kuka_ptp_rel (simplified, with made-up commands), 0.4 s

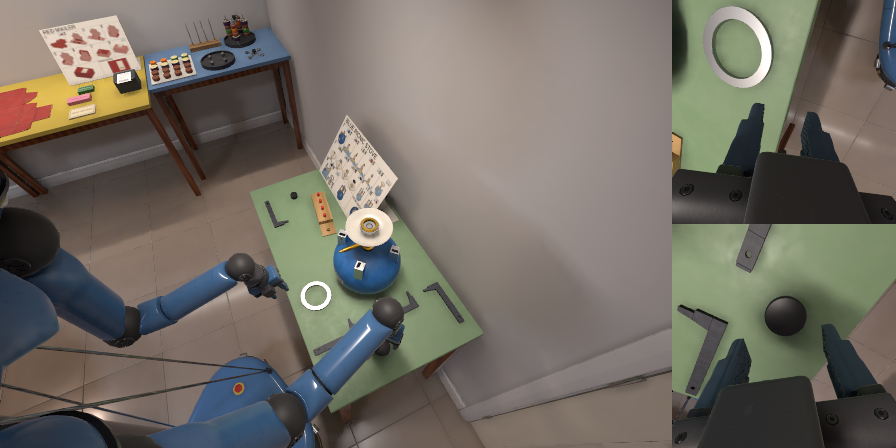R joints 1 16 81 0 -95 -21, 545 -224 93, 4 0 -100, 34 -94 2, 70. L joints -17 -11 115 0 -86 -90, 413 113 110, 28 -9 -96, -91 28 -29, 38. Torso joints 705. Base. Camera 282 -352 1046, 39 45 -80, 72 -69 -4

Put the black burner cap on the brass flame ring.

R: PTP_REL {A1 0.68, A2 1.48, A3 -7.71, A4 0.51, A5 4.37, A6 -0.76}
